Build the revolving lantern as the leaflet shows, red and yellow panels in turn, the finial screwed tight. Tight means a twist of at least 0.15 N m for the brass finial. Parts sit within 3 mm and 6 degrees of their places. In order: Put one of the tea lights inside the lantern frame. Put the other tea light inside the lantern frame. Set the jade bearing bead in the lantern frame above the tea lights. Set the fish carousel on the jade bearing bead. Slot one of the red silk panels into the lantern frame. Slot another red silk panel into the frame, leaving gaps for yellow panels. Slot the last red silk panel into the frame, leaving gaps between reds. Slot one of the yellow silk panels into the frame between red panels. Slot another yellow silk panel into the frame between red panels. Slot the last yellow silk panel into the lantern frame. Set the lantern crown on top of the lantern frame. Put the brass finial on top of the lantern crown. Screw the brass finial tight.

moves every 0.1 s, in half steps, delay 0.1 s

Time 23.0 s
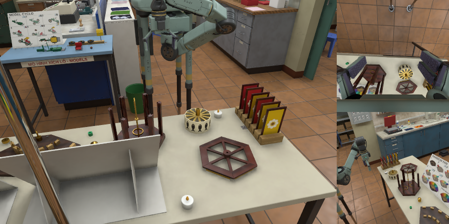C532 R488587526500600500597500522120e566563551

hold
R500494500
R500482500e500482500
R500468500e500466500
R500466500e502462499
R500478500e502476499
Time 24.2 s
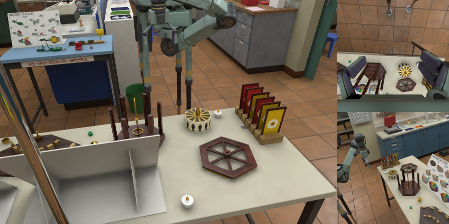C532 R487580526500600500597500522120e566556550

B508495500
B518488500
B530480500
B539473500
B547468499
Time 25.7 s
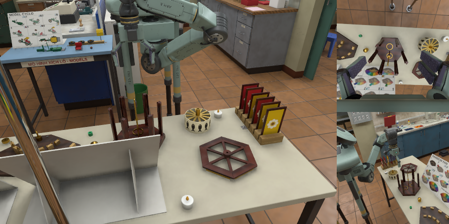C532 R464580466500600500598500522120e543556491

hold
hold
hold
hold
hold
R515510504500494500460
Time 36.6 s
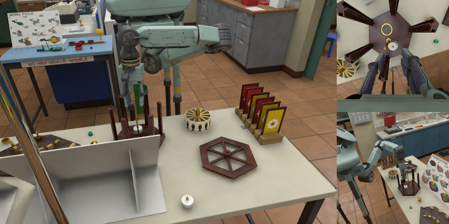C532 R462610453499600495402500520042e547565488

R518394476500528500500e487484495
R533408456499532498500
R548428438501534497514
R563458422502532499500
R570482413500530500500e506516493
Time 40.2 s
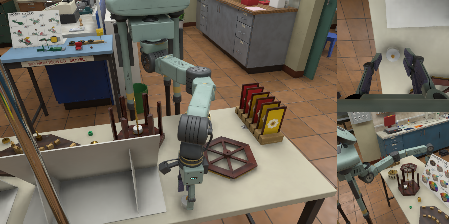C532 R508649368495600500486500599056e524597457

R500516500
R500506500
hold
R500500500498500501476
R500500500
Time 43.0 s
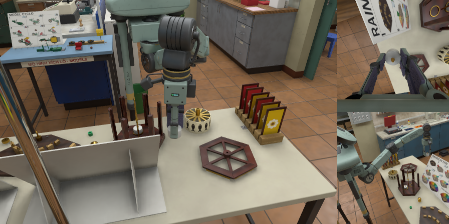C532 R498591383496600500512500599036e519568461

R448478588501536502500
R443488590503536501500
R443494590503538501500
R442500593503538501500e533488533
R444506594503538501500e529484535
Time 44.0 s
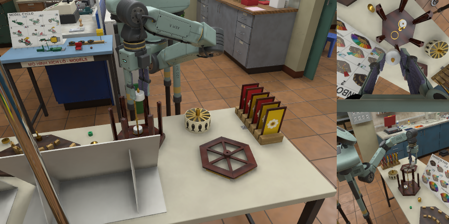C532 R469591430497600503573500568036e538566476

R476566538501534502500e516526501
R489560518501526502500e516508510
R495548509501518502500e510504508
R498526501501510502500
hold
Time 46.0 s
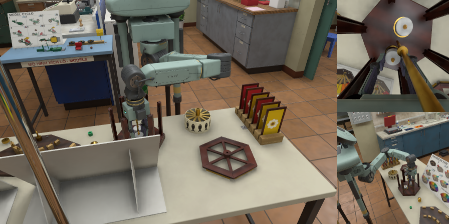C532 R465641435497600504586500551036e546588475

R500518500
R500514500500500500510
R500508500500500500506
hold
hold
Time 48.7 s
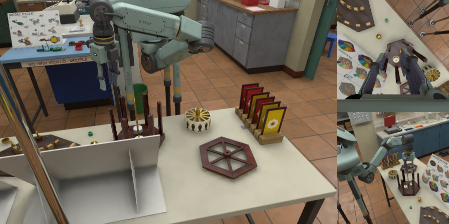C532 R441591446490599507557500582038e527560471

R444590526503462505500e492544468
R445590523503464507500e489548467
R443594524502462508500e485550467
R443594524502462508500e483540473
R443594524501462506500e479522479
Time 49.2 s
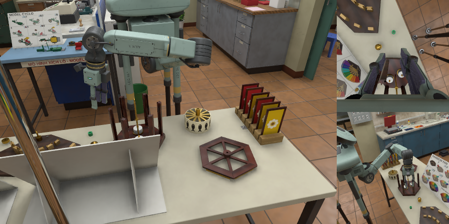C532 R424616453483598504524500597038e522573461

R446594525501462506500
R449590524499464507500
R452586520499466507500
R468568512499474507500
R485548505500482504500
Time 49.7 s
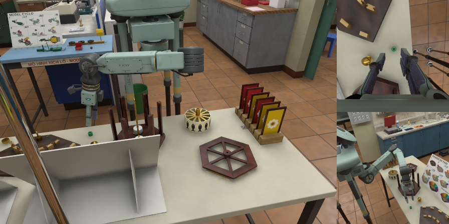C532 R410640459477597498492500600038e514576456

R497524499
R500508500
R502502499
hold
hold
hold
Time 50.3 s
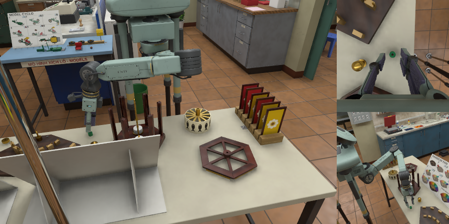C532 R410644459476597497486500599038e514577456

R500516500
R499530498
R499536498
R501532497
R500518500
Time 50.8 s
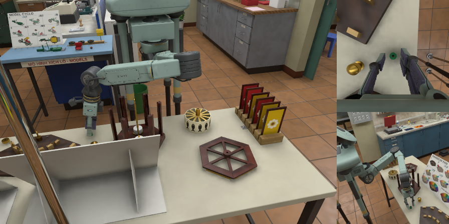C532 R410651459476597497487500599038e514579455

R500506500
hold
R500500500500498500474
hold
hold
hold
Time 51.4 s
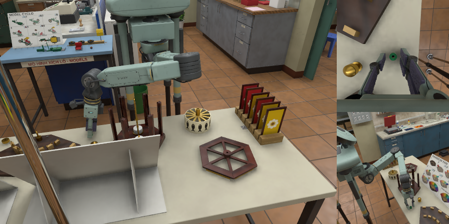C532 R410652459476597497486500599034e513580455

hold
hold
hold
hold
R500500500500500500495
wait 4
R502482499
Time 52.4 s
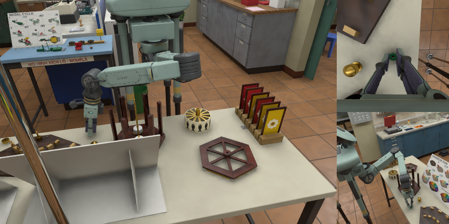C532 R409652459476597497486500599017e513579455

R504460500
R516430497
R532412492500498500500
R547402487500496500500
R557406485
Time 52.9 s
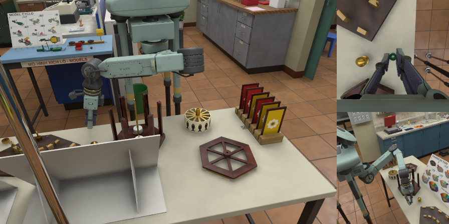C532 R413639458476597496485500599017e518574458

R562406482502498499500
R564406481502496499500
R566410480
R570414481499498498500
R576420478499496498500
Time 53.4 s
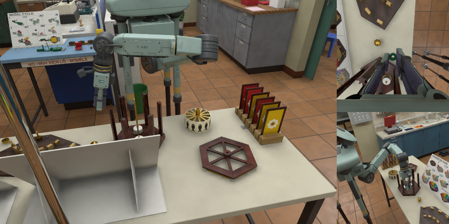C532 R429614454476597496482500598017e532569470

R584424477e544502539
R590434476502496499500
R596446473
R597464472
R593482472499496498500
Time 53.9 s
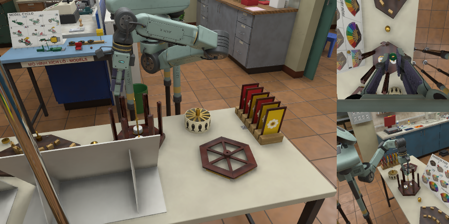C532 R453595447476597495479500598017e546571483

R564508481
R531528490
R507528497
hold
R500502500
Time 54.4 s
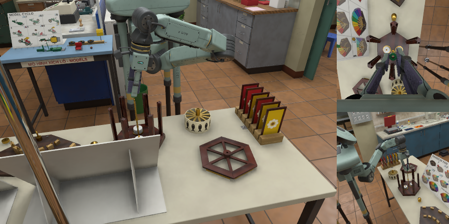C532 R464597444476597494478500598017e551575487

hold
hold
hold
R500502500
R502506499
R502508499
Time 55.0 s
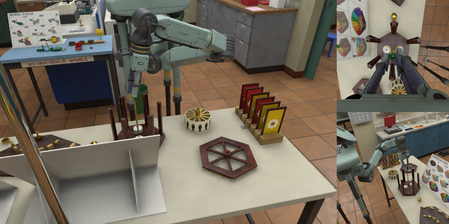C532 R464598444477597494478501597017e551575487

R500508500
R500510500
R500522500
R500536500
R501558502
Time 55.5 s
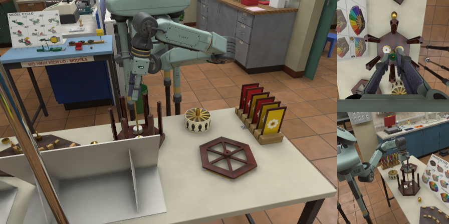C532 R465602444477597494478501597017e552577487

R501576502
R500578500
R500568500
R500546500
R500530500500498500511
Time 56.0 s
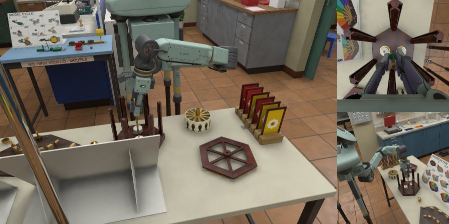C532 R464620444476597494478500597017e555587488

R500514500
hold
hold
hold
hold
R500480500
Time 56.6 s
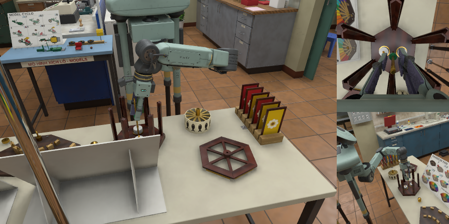C532 R465622444477597494477500597028e556588488

R500458500
R500426500
R502404499500502500500
R505392502500506500500
R514398507501512502500
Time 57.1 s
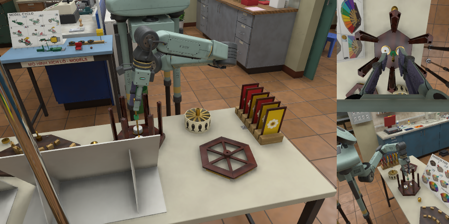C532 R465608444476597494477500597028e554581488

R546442518502518504500e516486534
R582492530500524504514e546516571
R604526538500526504500e561530599
R602538539500524504500e554526607
R602544539502524504500e546514618
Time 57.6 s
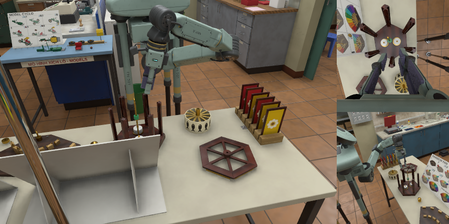C532 R482598451472596498496500600037e562581506

R602542539502524504500e534514612
R604540538502524504500e524510608
R602542539501524502500e514502606
R604542538501524502500e507498600
R602542539501524502500e498488596
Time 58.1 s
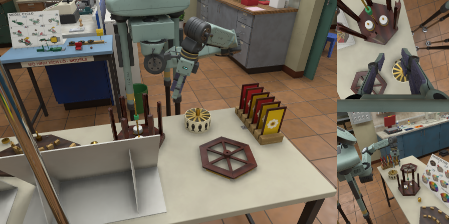C532 R508609461469595505517500599042e568583535

R594548536502524504500e494492578
R582556530502524504500e492490559
R553556519501520502500e497504532
R524546509502514499500e502510508
R505528502
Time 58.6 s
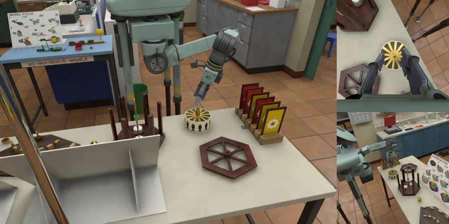C532 R528622469467594512536501593042e567583548

hold
hold
hold
R498512501
R498526501
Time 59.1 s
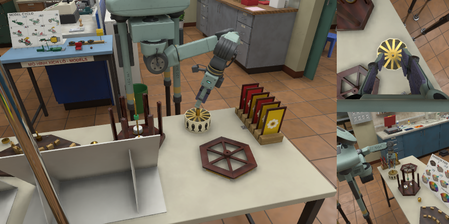C532 R528624469468594513537500593042e567584547

R500540500
R500544500
R500540500
R500528500
R500516500
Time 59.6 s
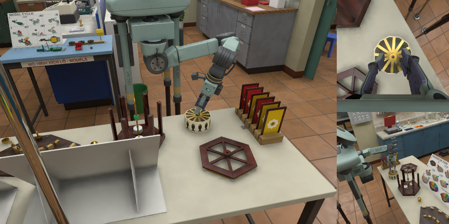C532 R528633469468594513537500593042e568589548

hold
hold
R500500500500500500468
hold
hold
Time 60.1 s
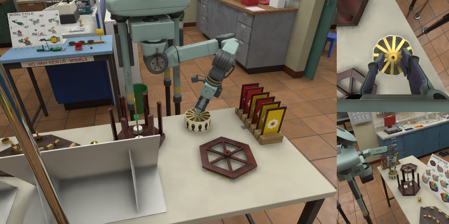C532 R528636469468594513537500593041e568590548

hold
hold
hold
hold
hold
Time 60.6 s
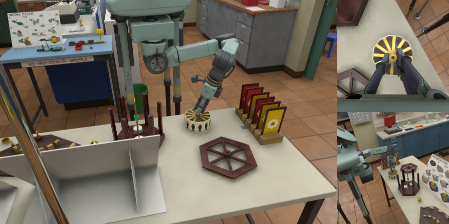C532 R528636469468594513537500593016e568590548

R500500500500500500494
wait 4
R500480500
R500458500
R497428499
R494408496500498500500e490446492
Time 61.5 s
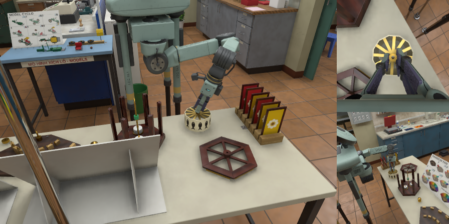C532 R528631469468594513537500593016e568588548

R483394492500496500500e486436484
R471390489500494500500e484434481
R456398485500490500500e482438475
R443406478501486502500e479436470
R427416472501484502500e478440462
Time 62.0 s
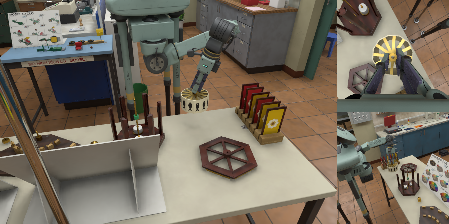C532 R522606467468594511533500594016e565573544

R419426469500482500500e485462448
R410434467498480501500e491482434
R406440464499478503500e490486425
R404444463499478503500e485484421
R405446462501478502500e479484417
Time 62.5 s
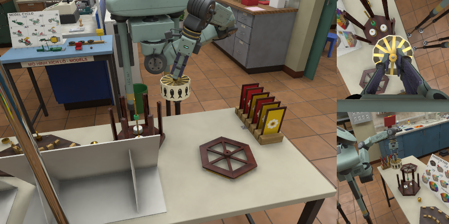C532 R501587459467594506517500599016e561563529

R404444463500478500500e475488408
R406446464498476501500e470496402
R402450464498474501500e461490406
R406468464498472501500e458494414
R425516471500472500500e479522430
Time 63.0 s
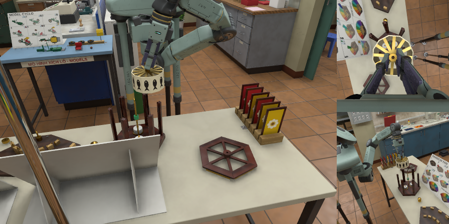C532 R476573449466594499496500600016e553559505

R449566480499472503500e502538462
R477598489499480503500
R495602498
R503586501
R504560500
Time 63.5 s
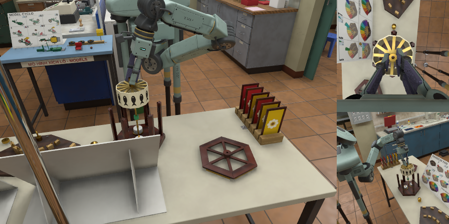C532 R464587444467594492477500597016e553566496

R503528501
R501510502
hold
hold
R500502500
R501504502
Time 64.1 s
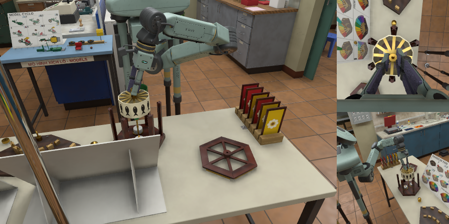C532 R465596444467594492478500597016e555570497

R501506502
R502506499
R502508499
R500512500
R500520500
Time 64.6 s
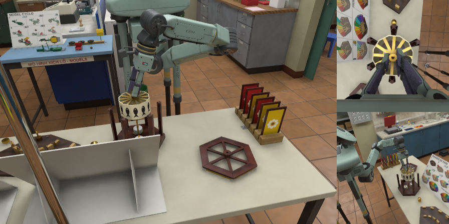C532 R465598444466594492478500597016e555572497

R500530500
R500550500
R500564500
R501564502
R501554502
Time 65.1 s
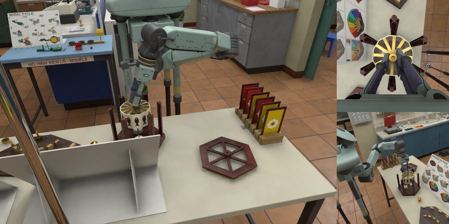C532 R465609444467594492478500597016e557576497

R500538500
R500526500500500500512
hold
R500504500
hold
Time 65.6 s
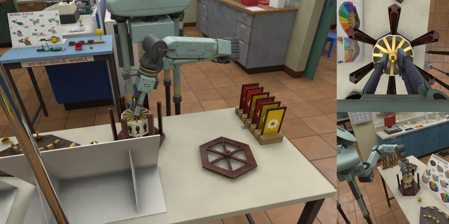C532 R465617445466594492478500597026e559580498

hold
hold
R500480500
R500456500
R500426500501500497500
R503404501
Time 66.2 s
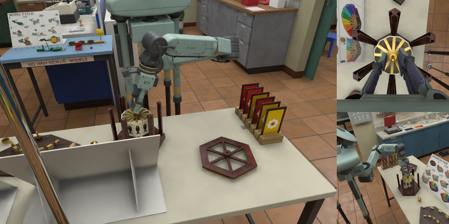C532 R465611445467594492478500597028e557576497

R519394507502500495500
R541404512503502492494
R573428519502502490500
R596466526502502490500
R611498530502500490500
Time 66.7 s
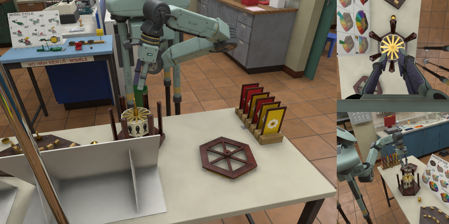C532 R475588448472596493478500598022e557569504

R614516531502500490500
R614524531502502490500e533520586
R614524531505502491500e524502599
R613524534505500491500e514490606
R612524532502500490500e507488605
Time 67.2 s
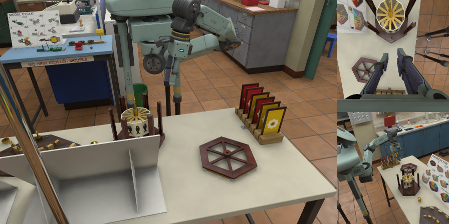C532 R504592456479598496479500598022e565573526

R614524533502502490500e502492598
R612522532502502490500e496492586
R614524531502502490500e492494579
R611522530500500491500e494502567
R611522530500500491500e489496562
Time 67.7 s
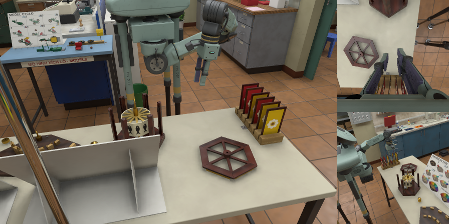C532 R533598465486599497481500598022e564572548

R614524531502502490500e489498553
R612522532502502490500e486492546
R614524531503500492500e486490542
R614522531502500490500e491498533
R614522531502502490500e498512523
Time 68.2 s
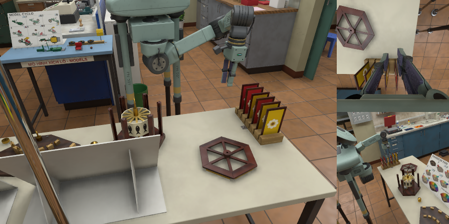C532 R562604473493600499481499598022e561571560

R608522529500502491500
R600520526500500491500
R581516522501500493500
R555512514501500493500
R529506506
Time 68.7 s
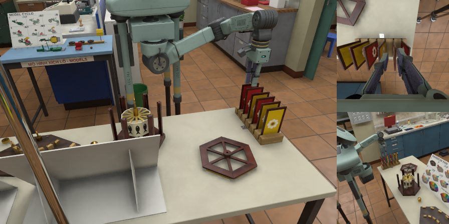C532 R586609480498600500482500598022e561575562

hold
hold
hold
hold
R499518498e495490504
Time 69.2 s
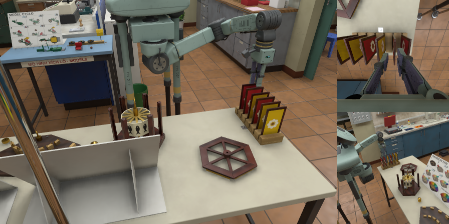C532 R589609481500600500482500598022e561575563

R499538498e492486510
R500554500e497502512
R500560500e503520512
R500554500e504522509
R500540500
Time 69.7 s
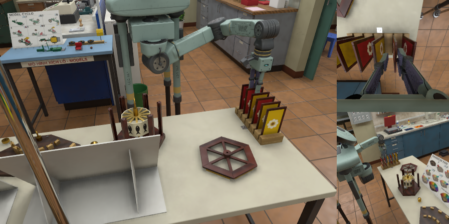C532 R589621481500600500482500598022e561577565

R500518500
R500506500
hold
R500500500500500500478
hold
hold
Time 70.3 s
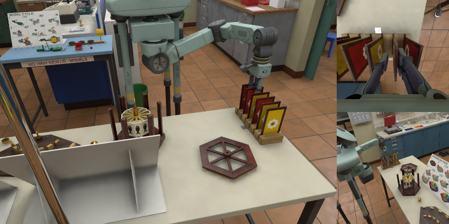C532 R589624481500600500482500598022e561578566

hold
hold
hold
hold
hold
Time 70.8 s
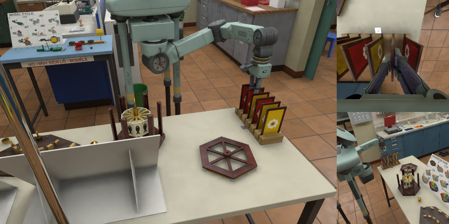C532 R589624481500600500482500598004e561578565

hold
hold
R500482500
R497460499500502500500
R490432498500508500500
